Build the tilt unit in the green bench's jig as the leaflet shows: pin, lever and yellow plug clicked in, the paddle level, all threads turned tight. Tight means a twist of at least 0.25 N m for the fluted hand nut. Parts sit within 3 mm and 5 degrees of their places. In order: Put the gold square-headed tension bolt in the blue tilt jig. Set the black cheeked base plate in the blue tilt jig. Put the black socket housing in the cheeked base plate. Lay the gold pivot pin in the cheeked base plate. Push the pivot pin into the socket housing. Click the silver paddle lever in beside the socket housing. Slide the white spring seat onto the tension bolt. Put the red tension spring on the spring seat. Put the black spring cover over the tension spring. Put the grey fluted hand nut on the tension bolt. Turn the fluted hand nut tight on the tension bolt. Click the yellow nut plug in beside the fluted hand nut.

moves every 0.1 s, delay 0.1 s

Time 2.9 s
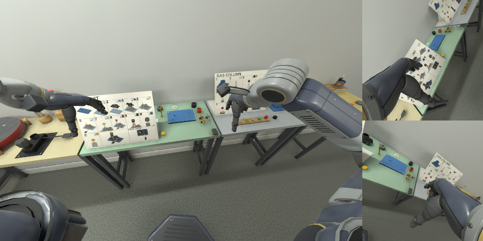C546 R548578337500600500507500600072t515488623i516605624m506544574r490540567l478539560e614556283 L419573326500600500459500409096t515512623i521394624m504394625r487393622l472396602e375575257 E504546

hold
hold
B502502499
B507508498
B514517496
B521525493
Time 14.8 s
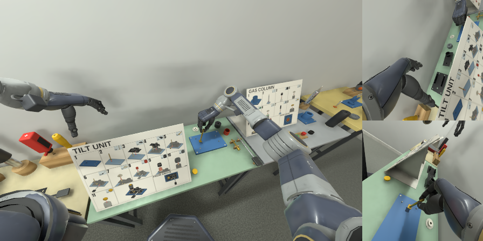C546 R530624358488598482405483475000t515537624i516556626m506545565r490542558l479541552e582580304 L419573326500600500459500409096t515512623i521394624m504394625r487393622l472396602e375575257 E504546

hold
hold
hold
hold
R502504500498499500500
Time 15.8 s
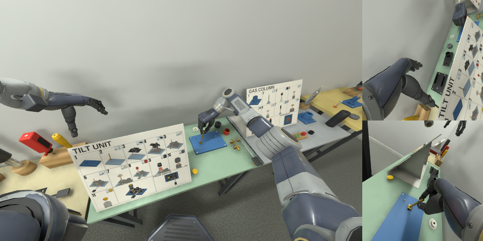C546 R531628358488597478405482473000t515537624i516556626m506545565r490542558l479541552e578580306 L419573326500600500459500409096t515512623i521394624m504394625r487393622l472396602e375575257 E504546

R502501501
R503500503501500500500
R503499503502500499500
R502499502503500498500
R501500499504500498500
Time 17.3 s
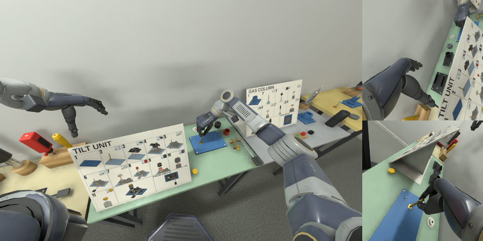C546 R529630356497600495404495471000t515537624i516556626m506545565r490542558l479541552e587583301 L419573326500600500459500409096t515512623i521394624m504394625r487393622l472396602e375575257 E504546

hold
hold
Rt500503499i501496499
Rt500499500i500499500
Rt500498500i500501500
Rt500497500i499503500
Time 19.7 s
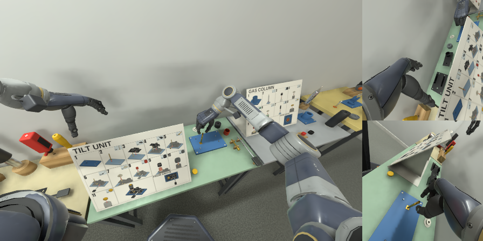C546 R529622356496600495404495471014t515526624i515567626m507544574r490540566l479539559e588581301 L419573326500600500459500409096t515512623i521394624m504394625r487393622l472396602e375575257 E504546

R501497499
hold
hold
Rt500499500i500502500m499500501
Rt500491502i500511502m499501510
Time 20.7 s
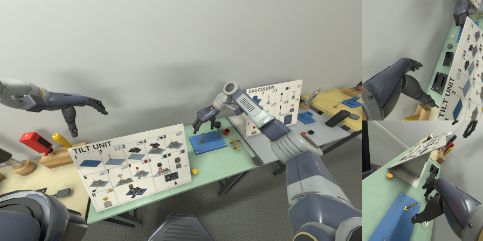C546 R529619356496600495404495471094t515490624i522605625m505594626r490540566l479539559e588579302 L419573326500600500459500409096t515512623i521394624m504394625r487393622l472396602e375575257 E504546

Rm502512499
hold
hold
Rm500501500
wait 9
R501498498500501500500t500503501i500498501m500498500
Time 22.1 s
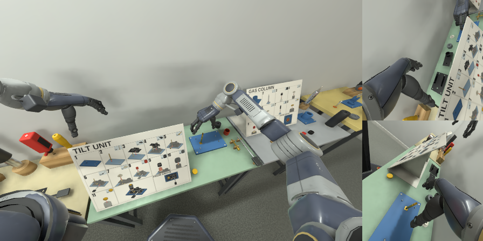C546 R529619356496600495404495471096t515488623i524606624m507607625r490540566l479539559e588579302 L419573326500600500459500409096t515512623i521394624m504394625r487393622l472396602e375575257 E504546

R502489496499508499500t500514501i500489501m500490500
R504479493498515499500t500516501i500486501m500487500e517494492
R507468489497521498500i500489500m500487500
R509460486497526498500t500502500i500501499m500497500
R509458485496528499500t501508500i500496500m500494500r500500498l500500498
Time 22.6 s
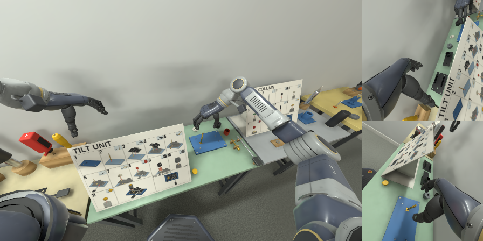C546 R531608352498600492400497497074t515504624i524591626m506593625r490540566l479539559e595577298 L419573326500600500459500409096t515512623i521394624m504394625r487393622l472396602e375575257 E504546

R509458485495529499500t500501500i500498500m500497500r500500501l500499500e524485483
R509460484495529499500r500500501e523481483
R510462484495528500500t500497500e521480483
R510465484495528501500e519479483
R510467484495529501500
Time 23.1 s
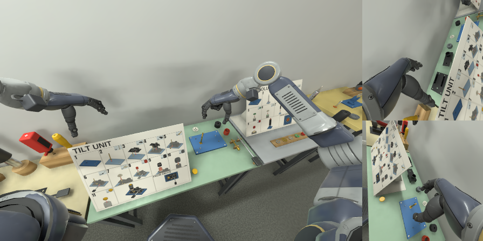C546 R536586344493599487413501550070t515505624i524590625m506590625r490540566l478538559e608568288 L419573326500600500459500409096t515512623i521394624m504394625r487393622l472396602e375575257 E504546

R509471485495529501500
R508476486496527502500
R506484489497522502500
R505490492497516501500
R503495496498509501500
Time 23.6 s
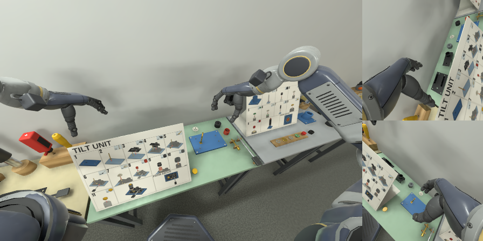C546 R540573337484598485447504585071t515504624i524590625m506590625r490540566l478538559e616558279 L419573326500600500459500409096t515512623i521394624m504394625r487393622l472396602e375575258 E504546

hold
R500500499
hold
hold
hold
R500500498
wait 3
B500500505
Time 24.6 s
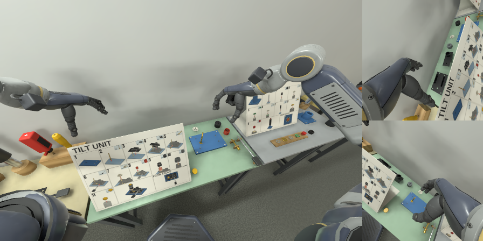C546 R540572337482597485451504587071t515504624i524590625m506590625r490540566l478538559e617557278 L419573326500600500459500409096t515512623i521394624m504394625r487393622l472396602e375575258 E504546

B501499513
B502497522
B502496530
B503496539
B503496547
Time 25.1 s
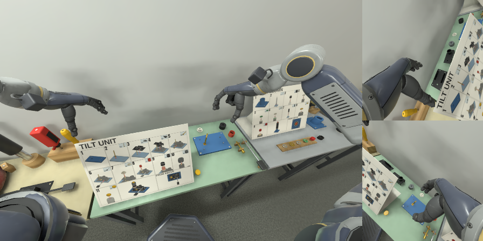C546 R540572337482597485451504587071t515504624i524590625m506590625r490540566l478538559e617557278 L419573326500600500459500409096t515512623i521394624m504394625r487393622l472396602e375575258 E504546

B504495554
B504494560
B505493566
B505493571
B506492574
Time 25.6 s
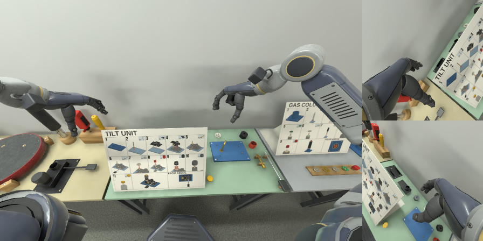C546 R540572337482597485451504587071t515504624i524590625m506590625r490540566l478538559e617557278 L419573326500600500459500409096t515512623i521394624m504394625r487393622l472396602e375575258 E504546

B506492577
B506492579
B506492580
B506492579
B505493578
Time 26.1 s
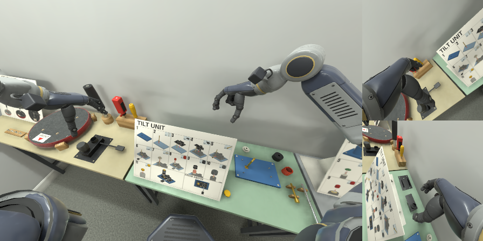C546 R540572337482597485451505587071t515504624i524590625m506590625r490540566l478538559e616557281 L419573326500600500459500409096t515512623i521394624m504394625r487393622l472396602e374575254 E504546

B505493575
B505493572
B505493568
B505493562
B504494556
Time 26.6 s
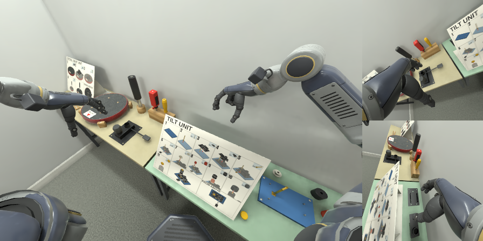C546 R540572337482597485451505587071t515504624i524590625m506590625r490540566l478538559e617557278 L419573326500600500459500409096t515512623i521394624m504394625r487393622l472396602e375575258 E504546

B504495549
B503496542
B502497534
B502497525
B501498516
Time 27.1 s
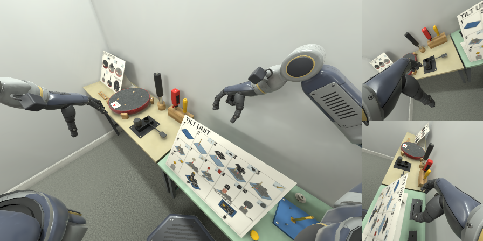C546 R540572337482597485451505587071t515504624i524590625m506590625r490540566l478538559e617557277 L419573326500600500459500409096t515512623i521394624m504394625r487393622l472396602e375575257 E504546

B500499507
hold
hold
hold
hold
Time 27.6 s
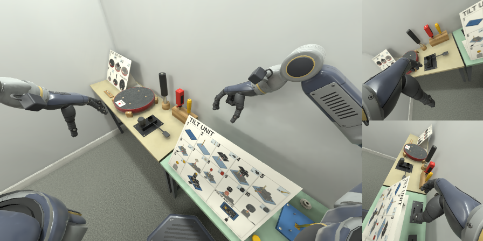C546 R540572337482597485451504587071t515504624i524590625m506590625r490540566l478538559e617557278 L419573326500600500459500409096t515512623i521394624m504394625r487393622l472396602e375575258 E504546

E488501
E462503
E429505
E398508
E374510
E362511
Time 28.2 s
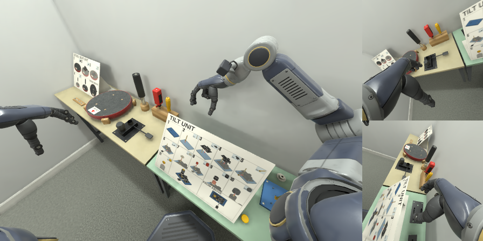C547 R505572345488597480426504567071t515504624i524590625m506590625r490540566l478538559e596556313 L393572296500600500490500400096t515512623i521394624m504394625r487393622l472396602e373574217 E485547

E362510
E376509
E402507
E437505
hold
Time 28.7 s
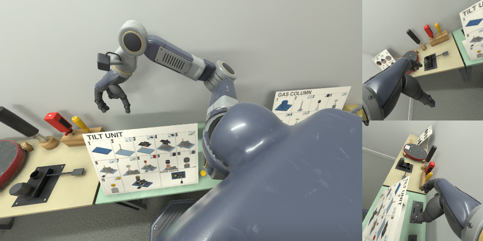C550 R433571325503597477400504506071t515504624i524590625m506590625r490540566l478538559e524556357 L376571217500600500554500416096t515512623i521394624m504394625r487393622l472396602e410573143 E447550

hold
hold
hold
hold
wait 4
R496509508500505499500
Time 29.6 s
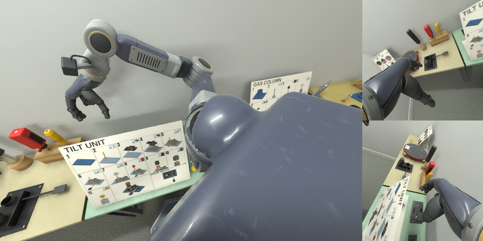C550 R426571320505597477400504499071t515504624i524590625m506590625r490540566l478538559e515555359 L378571208500600500560500420096t515512623i521394624m504394625r487393622l472396602e417573137 E443550

R491520517500511499500
R492530522499517498500
R497537524499522497500e512510500
R505538520499525497500e515508499
R512536514499525497500e517509499
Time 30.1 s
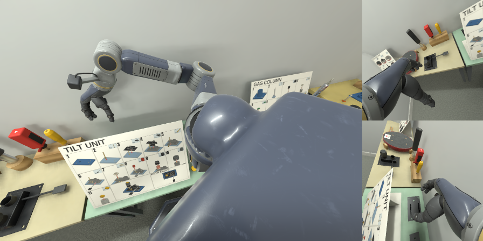C550 R424588331501597474406510533071t515504624i524590625m506590625r490540566l478538559e520561359 L378571208500600500560500420096t515512623i521394624m504394625r487393622l472396602e417574137 E443550

R516536509499525497500e515510498
R516536506499526497500e511511498
R512536504498526498500e506510498
R508539503498526498500
R500541503498526497500
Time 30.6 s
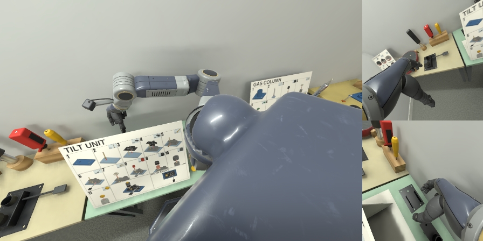C550 R430609334493596472433516573071t515504624i524590625m506590625r490540566l478538559e525567358 L377571208500600500560500420096t515512623i521394624m504394625r487393622l472396602e416574137 E443550

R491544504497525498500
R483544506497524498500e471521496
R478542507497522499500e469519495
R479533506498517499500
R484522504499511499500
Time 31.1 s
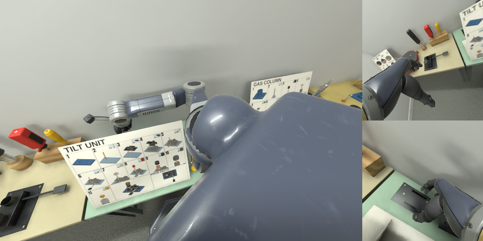C550 R420632338484595472469523592071t515504624i524590625m506590625r490540566l478538559e511578355 L378571208500600500560500420096t515512623i521394624m504394625r487393622l472396602e417573137 E443550

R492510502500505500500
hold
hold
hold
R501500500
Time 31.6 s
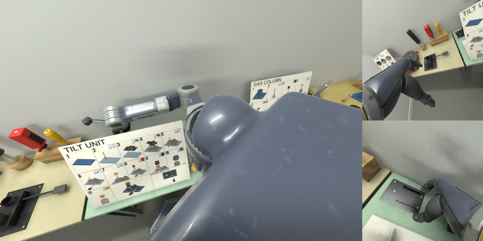C550 R418634338483595472474523594071t515504624i524590625m506590625r490540566l478538559e508580354 L378571208500600500560500420096t515512623i521394624m504394625r487393622l472396602e416573137 E443550

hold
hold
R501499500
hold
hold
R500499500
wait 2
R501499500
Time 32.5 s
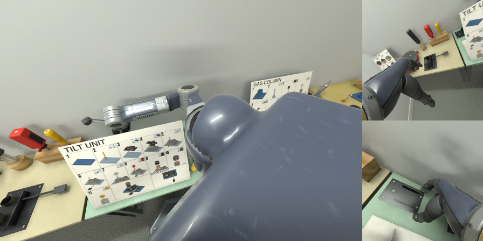C550 R418634338483595472473523594071t515504624i524590625m506590625r490540566l478538559e508580354 L378571208500600500560500420096t515512623i521394624m504394625r487393622l472396602e417573137 E443550

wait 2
R506488497499501503500
R509478493498501506500
R501482491497502510500e513501501
R489494491496502514500
R476511496495502516500
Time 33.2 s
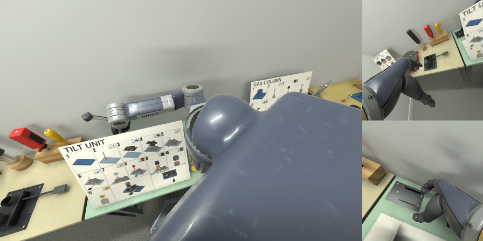C550 R417628335471591470473523594071t515504624i524590625m506590625r490540566l478538559e512580355 L378571208500600500560500420096t515512623i521394624m504394625r487393622l472396602e416573137 E443550

R469523501495502516500
R476519505496502513500
R486510506497502510500e504513493
R495503504
hold
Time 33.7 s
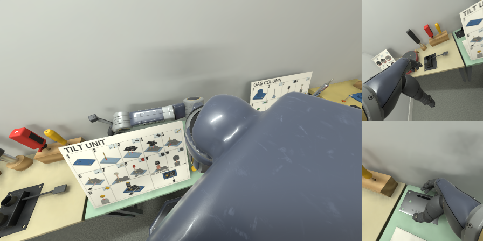C550 R405635336450579465471523593071t515504624i524590625m506590625r490540566l478538559e515592350 L378571208500600500560500420096t515512623i521394624m504394625r487393622l472396602e417574137 E443550

hold
hold
hold
R500499500e498494504
R500499500500500501500e496481510
Re494471513
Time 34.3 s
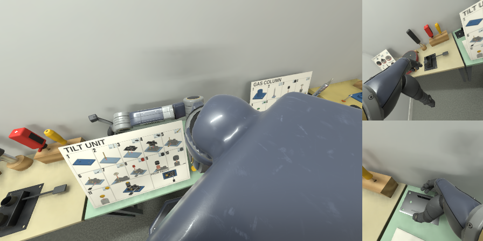C550 R404635336450579465471523593071t515504624i524590625m506590625r490540566l478538559e514591350 L378571208500600500560500420096t515512623i521394624m504394625r487393622l472396602e417573137 E443550

Re492467513
Re490466511
Re490466509
Re491473506
hold
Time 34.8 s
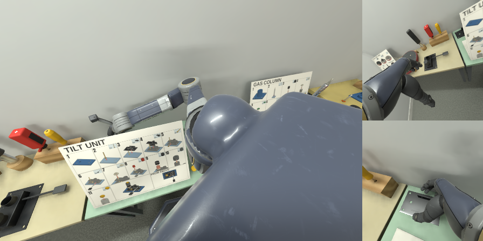C550 R404635336449579465471522593071t515504624i524590625m506590625r490540566l478538559e509571357 L378571208500600500560500420096t515512623i521394624m504394625r487393622l472396602e417573137 E443550

hold
hold
R502505500
R502510499
R502513499
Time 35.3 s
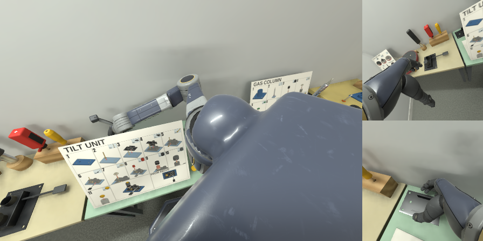C550 R405637336449579465471523593071t515504624i524590625m506590625r490540566l478538559e509572357 L378571208500600500560500420096t515512623i521394624m504394625r487393622l472396602e416573137 E443550

R501514500e497506498
R501514500e497506498
R501512500
R501510500
R501511499
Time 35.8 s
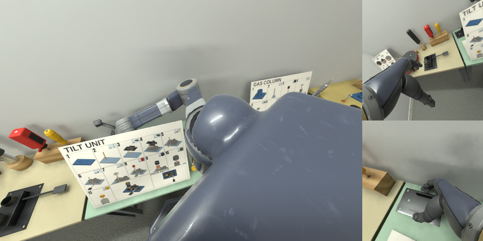C550 R404642337449579466470522593071t515504624i524590625m506589625r490539565l478538559e509575356 L377571209500600500560500420096t515512623i521394624m504394625r487393622l472396602e416573137 E443550

R501511499r500501501
Rm500501500
hold
Rr500502502
hold
Rm500502500
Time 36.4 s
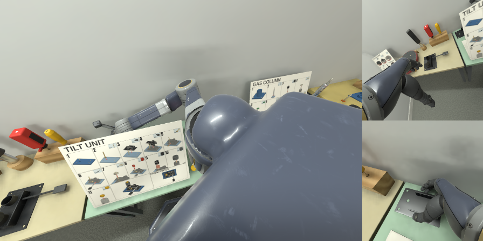C550 R404643337450580467471520594071t515504624i524590625m506589625r490539565l478538559e507575356 L377571209500600500560500420096t515512623i521394624m504394625r487393622l472396602e416573138 E443550

Rr500502502
Rr500503503
Rt500504500i500496500m500496500r500502502
Rt500505500m500495500r500501502
Rt500505500i500495500r500501501
Rt500505500i500495500m500495500
Rt500504500i500495500m500495500
Rt500499500i500495500m500495500
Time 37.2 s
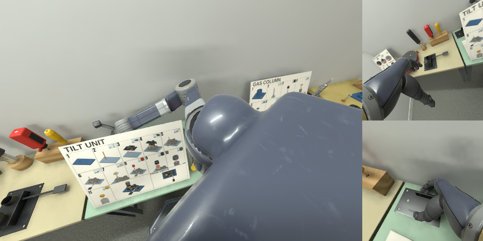C550 R404643337450580467471520594060t515509624i524584625m506584625r490539564l478538559e507575356 L377571209500600500560500420096t515512623i521394624m504394625r487393622l472396602e416573138 E443550

Ri500495500m500495500
Ri500495500m500498500
Ri500495500m500501500
Rt500501500i500499500m500499500
Rt500516499i499494499m500492498r500501501l501501499
Rt501530495i499486497m499485496r500501499l501501498
Rt503540491i498481496m499481494r501501497l501501497
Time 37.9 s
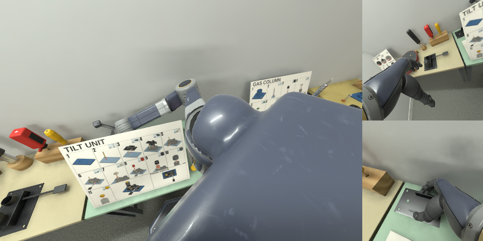C550 R404643338450580467471520594055t515509624i524578626m506580625r490539564l478539559e507575356 L377571209500600500560500420096t515512623i521394624m504394625r487393622l472396602e416573138 E443550

R501509497497500501500t501532492i499483496m499483495r501500497
Rt501537489i498479495m500479494r500500497l501500498
R502509496r500500497l500500498
Rl500500498
R502508495t500530493i499485497m499485496
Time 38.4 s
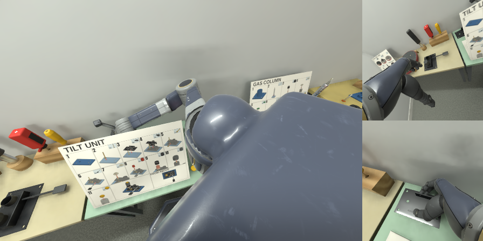C550 R404643338450580466470521593045t518515625i524574625m507576625r490539560l479539555e508575356 L377571209500600500560500420096t515512623i521394624m504394625r487393622l472396602e416573137 E443550

R502503495t500510499i500495499m499495499r500500501l501500500
R502499494499500500500t500499500i500501500m500501500l501500501
R501496495501499496500t500498500i499503500m500502500
R500494496504499492500t500496500i499504500m500503500l500500501
R499494498505498490500t500495500i500504500m500504500e477480500
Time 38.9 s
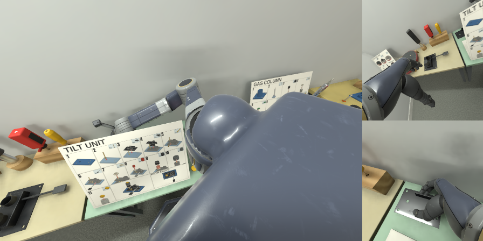C550 R405642336454582466471522593049t518513625i524576625m507578625r490539560l479540555e505572356 L378571208500600500560500420096t515512623i521394624m504394625r487393622l472396602e416573137 E443550

R498496499505497488500t499490499i500512500m500512500r500500502l500500502e474480498
R498497499506497487500t498492499i500511500e473482496
R499498499506497487500t498494500i500509500m500507500r500500502l500500503
R499498500506497488500t498498500r500500502
R499498499506498489500r500500502
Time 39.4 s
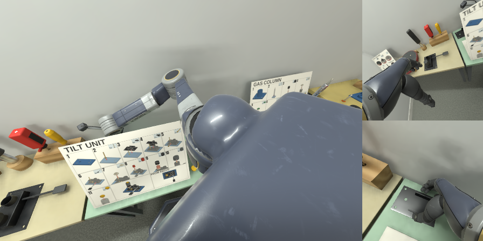C550 R405641336477594474471519594071t516503624i523589625m507590625r490539562l478539558e492563354 L378571208500600500560500420096t515512623i521394624m504394625r487393622l472396602e417573137 E443550

R500499499504499493500t499501500r500500502l501500501
Rl501500501
Rr500501502
hold
hold
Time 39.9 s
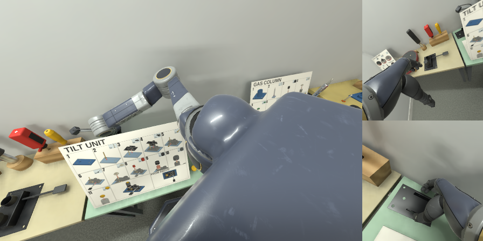C550 R405641336485596478471517594071t515504624i523590625m507590625r490539565l479539559e488561353 L378571208500600500560500420096t515512623i521394624m504394625r487393622l472396602e417573137 E443550

hold
hold
hold
R501500499
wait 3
R502503498497500499500
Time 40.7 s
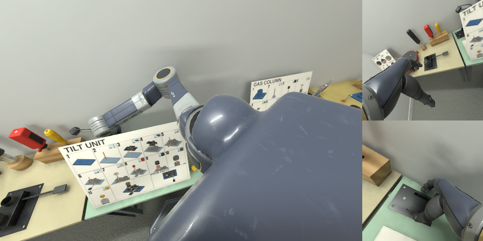C550 R404641336485596478471517594071t515504624i523590625m507590625r490540566l479539559e488562353 L378571208500600500560500420096t515512623i521394624m504394625r487393622l472396602e417573137 E443550

R502507496495499498500
R502510498496499499500e499505499
R502510499e499504499
R501506500
R501502500
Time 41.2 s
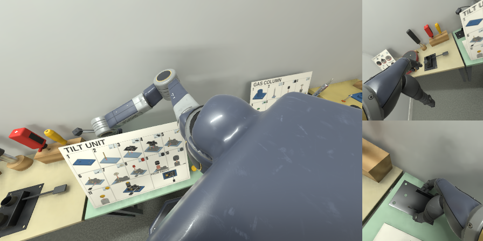C550 R405645334487595473470522593070t515504624i523590625m507589625r490540566l479539559e488564353 L378571208500600500560500420096t515512623i521394624m504394625r487393622l472396602e417573137 E443550

hold
Rm499501501
Rm499502501
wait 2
Rt500506500i500494500m500495500
hold
Ri500494500
Rt500505500i500494500m500495500
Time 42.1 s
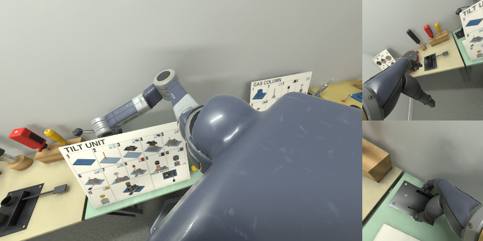C550 R405646334487595473470522593061t515508624i523584625m506585625r490540566l479539559e488564352 L378571208500600500560500420096t515512623i521394624m504394625r487393622l472396602e417573137 E443550

Rt500500501i500495500m500495500
Ri500499500m500500501
Rt501515499i500493500m500494500r500500499l500500499
Rt502532495i499487499m499489498r500500497l500500497
Rt503541489i498481497m499482495
Rt503539490i498481497r500500497
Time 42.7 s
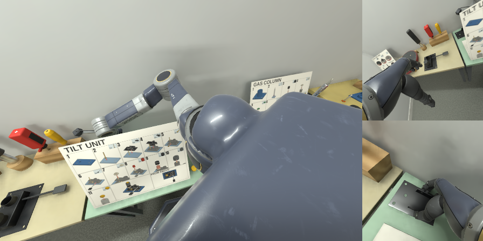C550 R405646334487595473470522593056t515511625i524582625m507583625r490540564l479539558e488564353 L378571208500600500560500420096t515512623i521394624m504394625r487393622l472396602e417573137 E443550

Rt503539489i498478496m500480495r500500497l501501498
Rl501501498
Rr500500497l501501498
Rr500501497l500500498
hold
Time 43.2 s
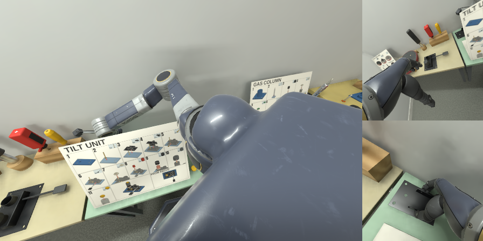C550 R405646334487595473470522593054t515512624i523581625m507582625r490540560l479541554e488564353 L378571208500600500560500420096t515512623i521394624m504394625r487393622l472396602e417573137 E443550

R501498500r500501498l500500498
R501495500
R501489500
R501479500r499501499l500501499
R501467500e501480502
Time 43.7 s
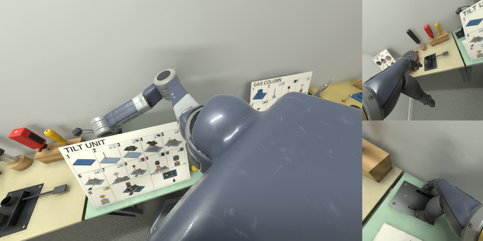C550 R405644334487595473471522593054t515513624i523581625m507582625r490541557l479541552e489563352 L378571208500600500560500420096t515512623i521394624m504394625r487393622l472396602e417573137 E443550

R501455500
R502449497500499500500t504538490r500501499l500501499
R503448493500497500500e505474501
R506449491500496500500e506472500
R510450491500495500500e511474501
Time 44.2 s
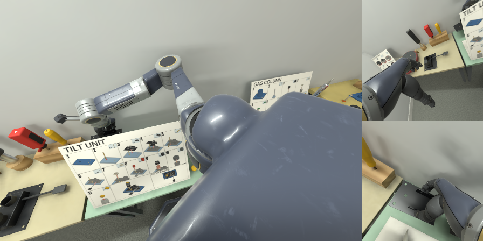C550 R406618332487595473468522592054t515513624i523581625m507582625r490542556l478542551e492547354 L378571208500600500560500420096t515512623i521394624m504394625r487393622l472396602e417573137 E443550

R514451492500494500500e515476501
R517451493500494500500
R519451495499494500500e518491503
R520452496499494500500e517503505
R520453495500494500500e511507504
